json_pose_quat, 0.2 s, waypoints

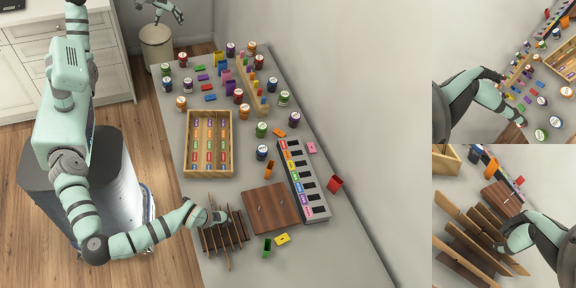R 575 -392 933, 0 0 -100, 98 17 0, 22, tips 13 22 104, 18 57 105, 3 57 105. L 440 343 1248, 0 0 -100, -100 0 0, 81, tips 13 10 103, 18 -89 104, 3 -90 105. Base. Camera 520 -878 2158, 5 56 -82, 100 -9 0
{"right": {"position": [0.575, -0.392, 0.933], "rotation": [0.002, -0.642, -0.766, -0.001], "gripper": 0.022, "thumb": [0.013, 0.022, 0.104], "index": [0.018, 0.057, 0.105], "middle": [0.003, 0.057, 0.105]}, "left": {"position": [0.440, 0.343, 1.248], "rotation": [0.001, 0.707, -0.707, 0.000], "gripper": 0.081, "thumb": [0.013, 0.010, 0.103], "index": [0.018, -0.089, 0.104], "middle": [0.003, -0.090, 0.105]}, "base": [0.000, 0.000, 0.000]}

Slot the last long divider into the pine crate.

{"right": {"position": [0.575, -0.392, 0.922], "rotation": [0.000, -0.646, -0.763, 0.000], "index": [0.018, 0.056, 0.105]}, "left": {"position": [0.440, 0.344, 1.248]}}
